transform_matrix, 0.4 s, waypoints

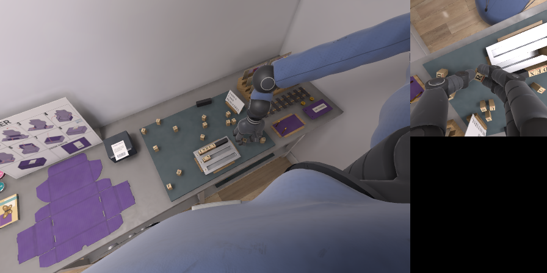R 458 -347 103, 0 0 -100, 28 96 1, 8, tips 0 -18 176, 15 7 177, -15 18 178. Head -19 60. Camera 118 -30 897, 46 -16 -87, -33 -95 0
matrix: -0.961 0.276 0.005 0.458 0.276 0.961 0.005 -0.347 -0.003 0.006 -1.000 0.103; gripper: 0.008; thumb: 0.000 -0.018 0.176; index: 0.015 0.007 0.177; middle: -0.015 0.018 0.178
head: -0.331 1.055

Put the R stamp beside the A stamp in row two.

matrix: -0.943 -0.333 0.004 0.457 -0.333 0.943 0.006 -0.304 -0.006 0.004 -1.000 0.103; gripper: 0.000; thumb: 0.000 -0.014 0.175; middle: -0.015 0.012 0.177
head: -0.331 1.052
